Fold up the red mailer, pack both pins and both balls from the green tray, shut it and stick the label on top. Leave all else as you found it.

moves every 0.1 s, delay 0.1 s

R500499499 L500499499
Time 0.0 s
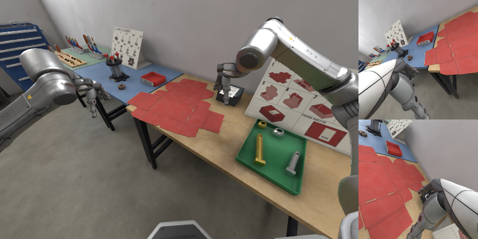C543 R549574374500600500492500600104t509490633i525612635m507613635r489613631e628550316 L418582362500600500507500400103t509510633i525388635m506387635r489387631e364573280 E497544

R500498499 L500498499
R500494499e499496501 L500494499e501496501
R501489499e499490501 L500489499e501490501
R501483499e499485501 L501483499e501484501
R500479499e499481501 L501479498e501481501
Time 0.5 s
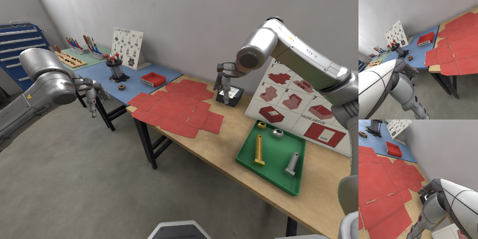C543 R549574374500600500492500600104t509490633i525612635m507613635r489613631e628549316 L417582362500600500507500400103t509510633i525388635m506387635r489387631e364572280 E497544

R500474499e499477501 L500474499e501477502
R500471499e498475502 L500471499e501475503
R500472499e499476501 L500472499e501475503
R500476499e499478501 L500475499e501478502
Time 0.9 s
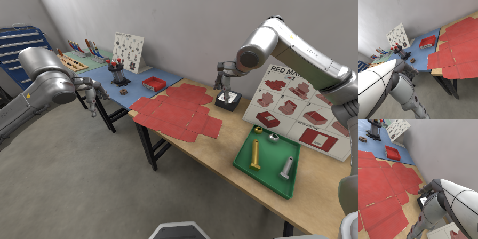C543 R549573374500600500492500600104t509490633i525612635m507613635r489613631e627548316 L418580362500600500507500400103t509510633i525388635m506387635r489387631e364571281 E497544

R501478498e499480501 L500477499e501479502
R501479499e499481501 L501478499e501480502
R500480499e499482501 L501480499e501481501
R500478499e499480501 L500479499e501480501
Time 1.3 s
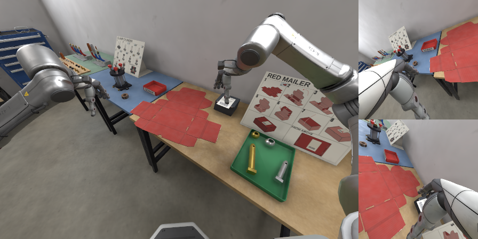C543 R549572374500600500492500600104t509490633i525612635m507613635r489613631e627547316 L418580361500600500507500400103t509510633i525388635m506387635r489387631e364571281 E497544

R500479498e499480501 L500479499e501480501
R501478498e499480501 L500477499e501480502
R501480499e499482501 L500480499e501482501
R500479499e499481501 L500479499e501481501
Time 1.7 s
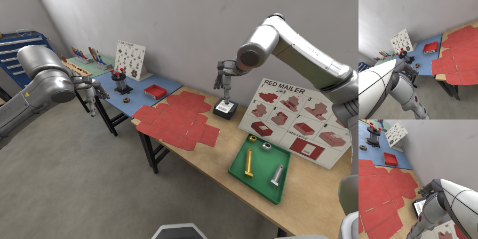C543 R549572374500600500492500600104t509490633i525612635m507613635r489613631e628547316 L418580362500600500507500400103t509510633i525388635m506387635r489387631e364571281 E497544

R500478499e499480501 L501478499e501480501
R500477499e499479501 L501477499e501479502
R500478499e499480501 L500478498e501480502
R500481499e499482501 L500480499e501482501
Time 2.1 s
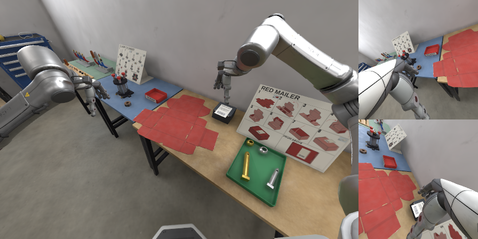C543 R549572374500600500492500600104t509490633i525612635m507613635r489613631e627547316 L418580362500600500507500400103t509510633i525388635m506387635r489387631e364571281 E497543

R501479499e499481501 L500479499e501480501
R501478499e499480501 L501479499e501480501
R500478498e499480501 L501478498e501479502
R500479498e499481501 L500479499e501481502
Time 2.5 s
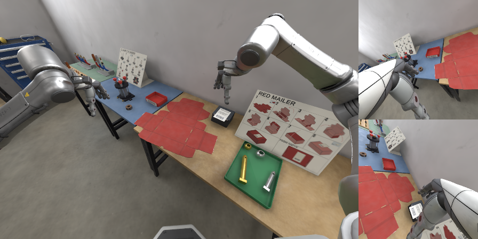C543 R549573374500600500492500600104t509490633i525612635m507613635r489613631e628548316 L418580361500600500507500400103t509510633i525388635m506387635r489387631e364571280 E497543

R500481499e499483501 L500481499e501483501
R501485499e500485500 L500485499e501485500
R500491499e500489500 L500490499e501489499
hold
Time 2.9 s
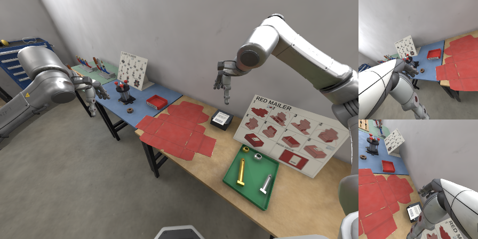C543 R549574374500600500492500600104t509490633i525612635m507613635r489613631e628549316 L418581362500600500507500400103t509510633i525388635m506387635r489387631e364572280 E497543

R500498499
hold
hold
hold
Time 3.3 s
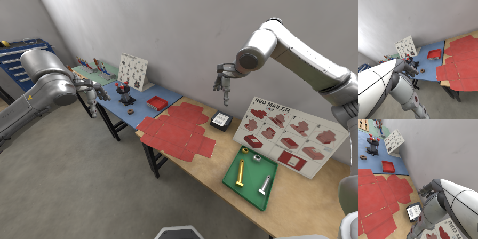C543 R549575374500600500492500600104t509490633i525612635m507613635r489613631e628550316 L418582362500600500507500400103t509510633i525388635m506387635r489387631e364574280 E497544

L501498498 B500501499
B502506493
B506515482
B510525468
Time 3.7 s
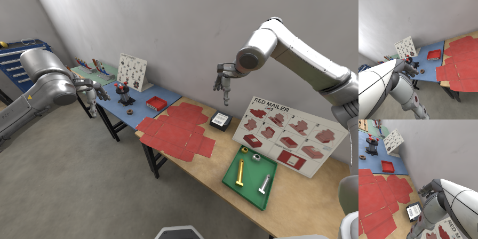C543 R549574374500600500492500600104t509490633i525612635m507613635r489613631e627550317 L417582362500600500508500400103t509510633i525388635m506387635r489387631e363574280 E497544

B515535456
B519544446
B522551437
B524556429
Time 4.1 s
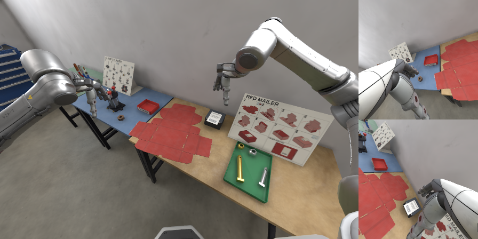C543 R549574374500600500492500600104t509490633i525612635m507613635r489613631e627550316 L417582362500600500508500400103t509510633i525388635m506387635r489387631e364574280 E497544

B527561424
B528563421
B528563420
B528562422
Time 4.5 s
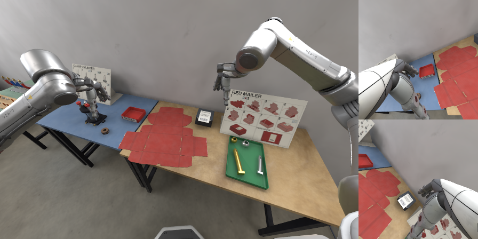C543 R549574374500600500492500600104t509490633i525612635m507613635r489613631e628550316 L418582362500600500507500400103t509510633i525388635m506387635r489387631e365574280 E497544

B527559425
B524554431
B521548439
B517541449
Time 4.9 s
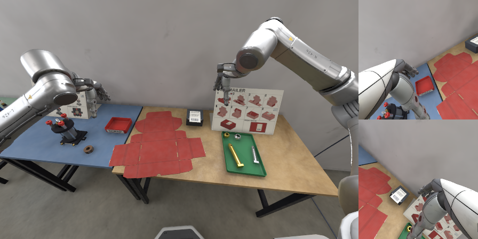C543 R549574374500600500492500600104t509490633i525612635m507613635r489613631e629550316 L418582361500600500507500400103t509510633i525388635m506387635r489387631e365573280 E497544

B513532460
B509523473
B504512486
hold
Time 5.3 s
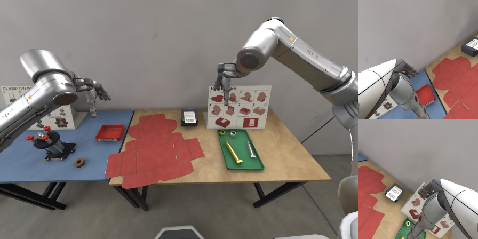C543 R549574373500600500492500600104t509490633i525612635m507613635r489613631e629550315 L418582361500600500507500400103t509510633i525388635m506387635r489387631e365573280 E497543

hold
hold
hold
hold
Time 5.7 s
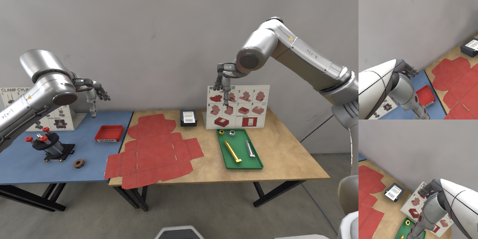C543 R549574374500600500492500600104t509490633i525612635m507613635r489613631e627550316 L418582361500600500507500400103t509510633i525388635m506387635r489387631e364574280 E497544

hold
hold
hold
hold
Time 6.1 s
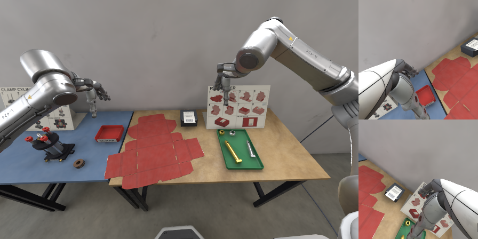C543 R549574374500600500492500600104t509490633i525612635m507613635r489613631e628550316 L418582361500600500507500400103t509510633i525388635m506387635r489387631e364573280 E497544

hold
E502502
E516511
E533523
E541528
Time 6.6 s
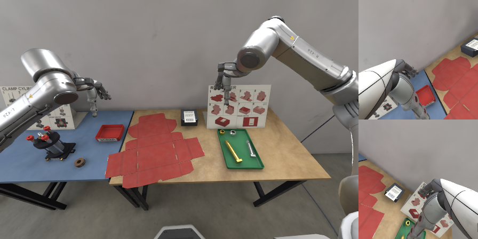C544 R553574373500600500495500600104t509490633i525612635m507613635r489613631e630549313 L421582364500600500505500400103t509510633i525388635m506387635r489387631e366573284 E498545

E533522
hold
hold
hold
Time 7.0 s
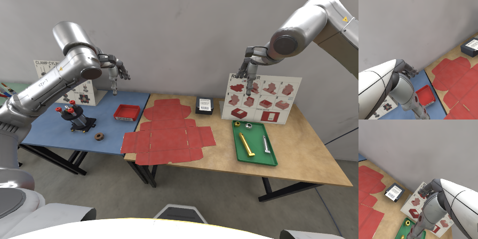C549 R571572366500600500509500600104t509490633i525612635m507613635r489613631e640548297 L440580376500600500491500400103t509510633i525388635m506387635r489387631e374572304 E506550

hold
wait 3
L501498500501500500500
L503497504503500500500e499497501
L505495509506501499500e499494501
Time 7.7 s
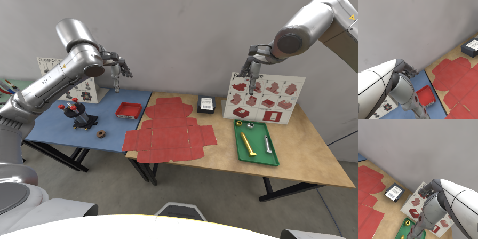C549 R572572366500600500509500600104t509490633i525612635m507613635r489613631e640548296 L441580377500600501491501400103t509510633i525388635m506387635r489387631e374571305 E506550

L507492515510501498500e497490500
L510489519514502498500e495486499
L512487521516504498500e493481498
L514485522519507498500e493480497
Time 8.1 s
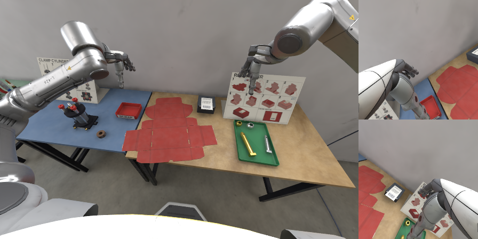C549 R572572366500600500509500600104t509490633i525612635m507613635r489613631e640548296 L445576385502598519487519403103t509510633i525388635m506387635r489387631e372565304 E506550

L516484520520510498500e492479495
L519484516521513499500e491477493
L520487511521516499500e490473491
L520491503520520500500e489472488
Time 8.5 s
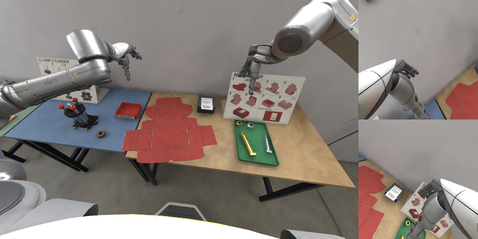C549 R572572366500600500509500600104t509490633i525612635m507613635r489613631e640548296 L452569394508589545472545415103t509510633i525388635m506387635r489387631e368554301 E506550

L519498493517524502500e488472485
L518506482513526504500e490473484
L514517471508528506500e491475483
L508527461503530508500e490475480
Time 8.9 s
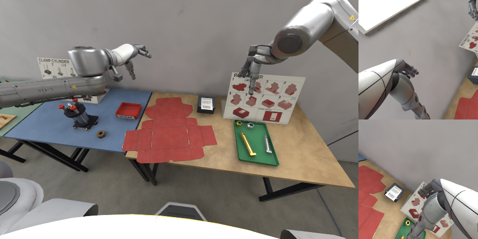C549 R572573366500600500509500600104t509490633i525612635m507613635r489613631e640548296 L460572389520580556442556441103t509510633i525388635m506387635r489387631e364542294 E506550

L500536452498530509500e490476478
L491542445494529510500e491477477
L483544440490527510500e493478478
L476545437487525510500e494481479
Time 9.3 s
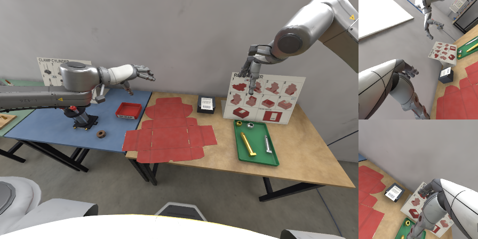C549 R572572366500600500509500600104t509490633i525612635m507613635r489613631e640548296 L459588367529586542416544467103t509510633i525388635m506387635r489387631e359533284 E506550

L471543437484522511500e495483481
L469538439484519511500e496485483
L470531445484515510500
L473524452486512508500
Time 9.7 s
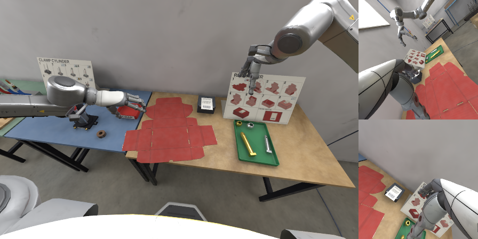C549 R572573366500600500509500600104t509490633i525612635m507613635r489613631e640548296 L447605342523596517405526484103t509510633i525388635m506387635r489387631e357527275 E506550

L477518462488510507500
L483512472491507505500
L491506484494504503500
L497502493
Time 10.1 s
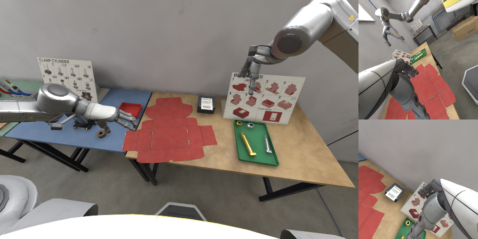C549 R572573366500600500509500600104t509490633i525612635m507613635r489613631e640548296 L439610330518598503402518491103t509510633i525388635m506387635r489387631e357526271 E506550

hold
hold
hold
hold
L501498498
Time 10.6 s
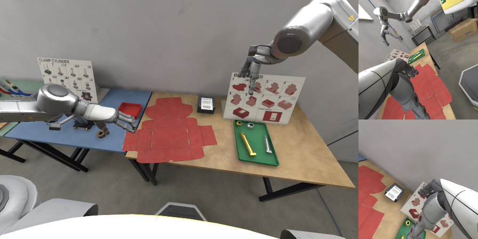C549 R572573366500600500509500600104t509490633i525612635m507613635r489613631e640548296 L439611329517598502402517491103t509510633i525388635m506387635r489387631e357526272 E506550

L501498497
hold
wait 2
Li499500500m500502500
Li497500500m499521498r499511501
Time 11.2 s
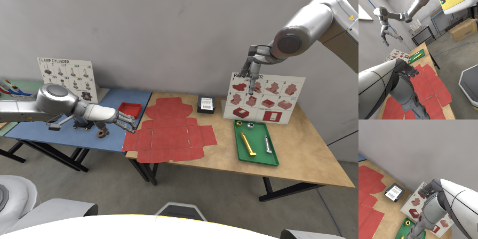C549 R572573366500600500509500600104t509490633i525612635m507613635r489613631e640548296 L439610329517598502402517491103t509510633i525388635m506388635r489387631e357526271 E506550

Li494500500m499547484r499545493
Li493500500m500559458r500564468
Lm501543453r501555443
Li497500500m501519466r502526449
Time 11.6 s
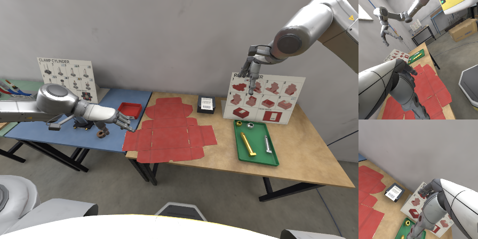C549 R572573366500600500509500600104t509490633i525612635m507613635r489613631e640548296 L439610329517598501402517491075t509510633i518388635m506449598r488451601e357526271 E506550

hold
Lm500502493r500500492
Lm500500495r500500497
hold
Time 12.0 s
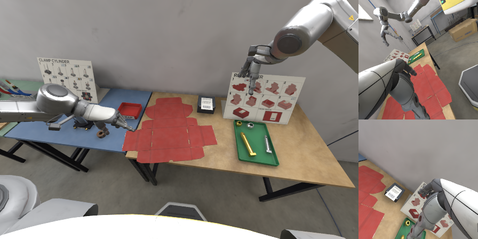C549 R572573366500600500509500600104t509490633i525612635m507613635r489613631e640548296 L439610329517598501402517491073t509510633i516388634m506453582r489456573e357526271 E506550

R498501498500501502500
R494503496499502504500e498501502
R489505495497504507500e498499503
R485506493496506510500e499496502
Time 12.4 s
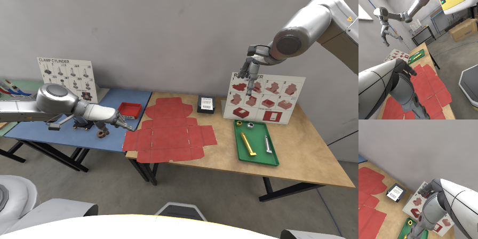C549 R569573365495600498512503599104t509490633i525612635m507613635r489613631e640547297 L439610329517598501402517492073t509510633i516388634m506453581r489456571e356525271 E506550

R482508491495508513500e498497502
R479510489493511515500e498496502 Le501498503
R476511488491513517500e498495504
R474510486489516519500e497495504
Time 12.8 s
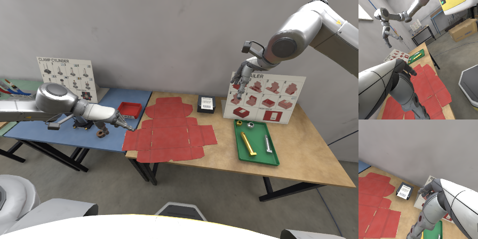C549 R559578361474596490525517595104t509490633i525612635m507613635r489613631e639545297 L439610329517598502402517491073t509510633i516388634m506453581r489456571e357525271 E506550

R473512484486519521500e498496503 Le501501504
R472512483484522522500e498494503 Le501501503
R473512482481525522500e498493502
R474511481478529522500e497494503
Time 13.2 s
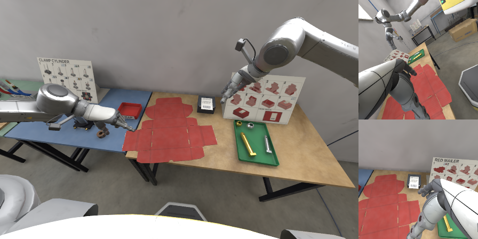C549 R546583354442580483543547577104t509490633i525612635m507613635r489613631e639543298 L439610329517598502402517492073t509510633i516388634m506453581r489456571e357525271 E506550

R476510482476533521500e497493503
R478511483473536519500e496491504
R482511484470539518500e496490503
R485511486467542516500e498491502
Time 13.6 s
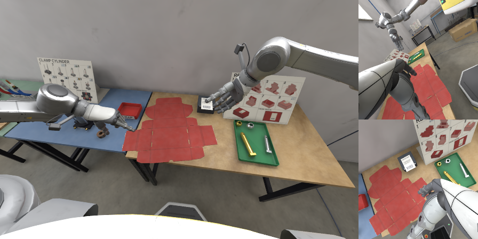C549 R536586348417555495553581525104t509490633i525612635m507613635r489613631e638539299 L439610329517598501402517491073t509510633i516388634m506453581r489456571e357525271 E506550

R489512487465544514500e499492501
R493513489464545511500e499492501
R497514490463546508500e499493501
R500514491462547506500e498492501
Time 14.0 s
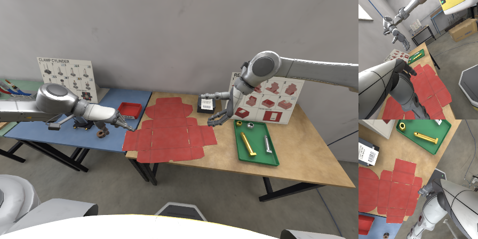C549 R532592345416547526531582451104t509490633i525612635m506613635r489613631e637535299 L439610329517598501402517491073t509510633i516388634m506453581r489456571e357525271 E506550

R502514491461548504500e498491501
R505515492460548502500e498492501
R507515492461547501500e499494500
R508514493462545500500e500492499
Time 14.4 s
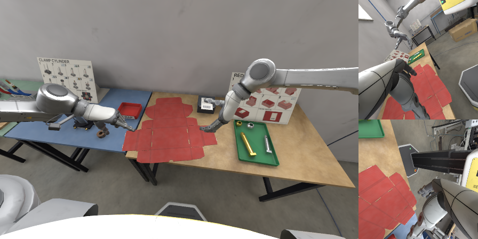C549 R534599343441567545477540411104t509490633i525612635m506613635r489613631e636531299 L439610329517598501402517491073t509510633i516388634m506453581r489456571e357525271 E506550

R509513494464543499500e500493499
R509512494466541499500e498495500
R509511495468538498500e500494499
R509509496470535498500e499495500
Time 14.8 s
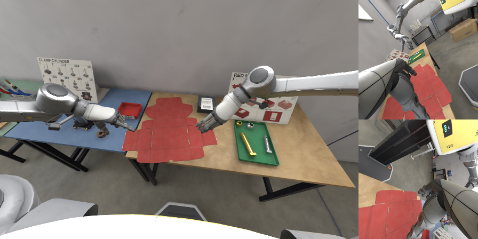C549 R539605340468589533427499431104t509490633i525612635m506613635r489613631e636527299 L439610329517598501402517491073t509510633i516388634m506453581r489456571e357525271 E506550

R508508497473532498500e499496500
R507507498477528499500e500496499
R507506498481524499500
R506505498484521499500
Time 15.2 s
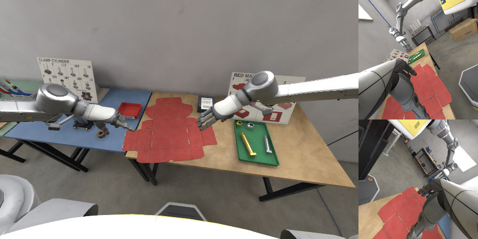C549 R542609339480598510406484470104t509490633i525612635m506613635r489613631e636525298 L439610329517598501402517491073t509510633i516388634m506453581r489456571e357525271 E506550

R505503499487516499500
R504502499491511499500
R503501499495507499500
hold
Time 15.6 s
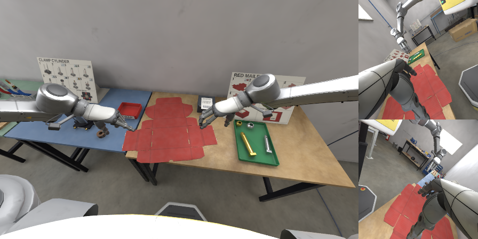C549 R544610338483599498402483491104t509490633i525612635m506613635r489613631e636524298 L439610329517598502402517491073t509510633i516388634m506453581r489456571e357525271 E506550

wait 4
R501499498
hold
hold
hold
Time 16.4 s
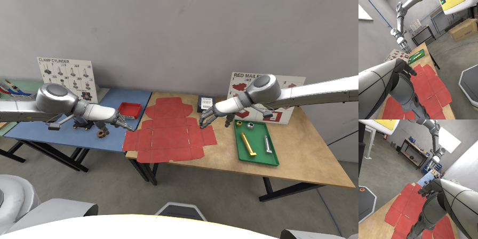C549 R544610338483599498402483491104t509490633i525612635m506613635r489613631e636524298 L439610329517598501402517491073t509510633i516388634m506453581r489456571e357525271 E506550

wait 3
Rm500499500
Ri497500500m499484499r500491501
Ri494500500m498457486r499460495
Ri493500499m499441462r500434467
Ri494500499m501453449r500443446
Rm502477460r502471450
